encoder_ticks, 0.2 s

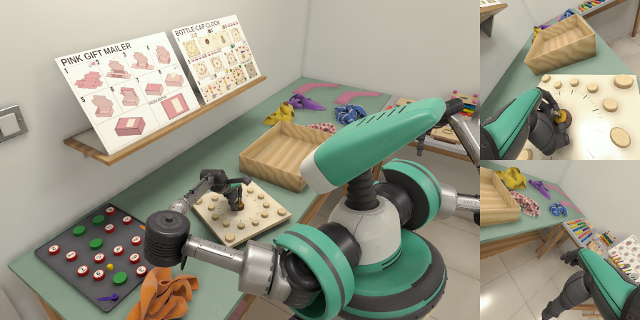R joints 125 138 -66 125 -100 96 -151, 224 -587 207, 1 2 -100, 65 -76 -1, 96, tips 15 -12 123, 21 106 124, 4 106 125, -13 107 122, -28 104 102. L joints 120 42 -110 103 108 -41 3, 528 24 40, -18 -10 -98, -58 81 2, 11, tips 17 -29 106, 17 -65 108, 6 -44 63, -10 -41 57, -22 -41 52. Torso joints 129. Base. Camera -158 595 824, 64 -54 -55, -64 -77 1
3467,3622,1296,3471,910,3135,333,96,15,-12,123,21,106,124,4,106,125,-13,107,122,-28,104,102,3416,2527,799,3224,3280,1581,2077,11,17,-29,106,17,-65,108,6,-44,63,-10,-41,57,-22,-41,52,129,0,0,2048

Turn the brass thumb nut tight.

3468,3624,1296,3471,910,3135,331,96,15,-12,123,21,106,124,4,106,125,-13,107,122,-28,104,102,3315,2479,915,3092,3436,1418,1713,0,18,-35,104,19,-57,105,6,-44,63,-10,-42,56,-21,-42,51,129,0,0,2048
